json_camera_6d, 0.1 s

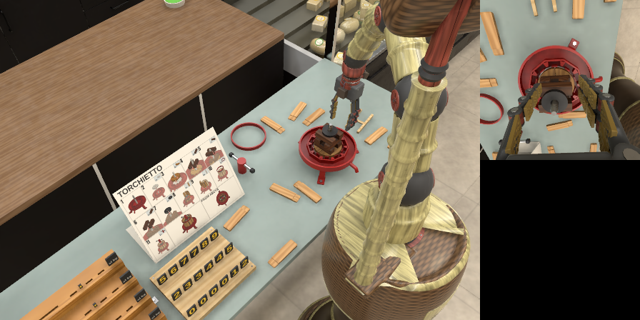R 382 -153 1703, -1 69 72, 69 53 -50, 67. Base. Camera 1415, -5 -65 -76
{"arm": {"position": [0.382, -0.153, 1.703], "rotation": [0.724, -0.494, 0.480, 0.689, 0.527, -0.497], "gripper": 0.067}, "base": [0.000, 0.000, 0.000]}

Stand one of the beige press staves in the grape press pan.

{"arm": {"position": [0.436, -0.156, 1.743], "rotation": [0.736, -0.480, 0.476, 0.677, 0.536, -0.505], "gripper": 0.048}, "base": [0.000, 0.000, 0.000]}
